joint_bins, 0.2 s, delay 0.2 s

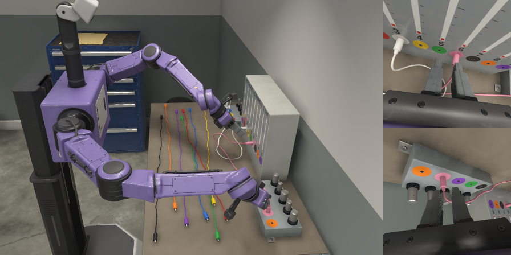R joints 88 60 93 60 -42 -70 -32, 683 -423 953, 51 43 -75, -67 74 -3, 20. L joints 117 1 53 71 -83 -57 -80, 692 -22 980, 71 -2 -71, 6 -99 8, 20. Torso joints 699. Base. Camera 382 -1207 1684, 8 87 -50, 100 -8 2

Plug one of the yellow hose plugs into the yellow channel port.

141 128 120 147 114 105 148 55 145 141 120 152 136 112 154 54 128 128 128 128
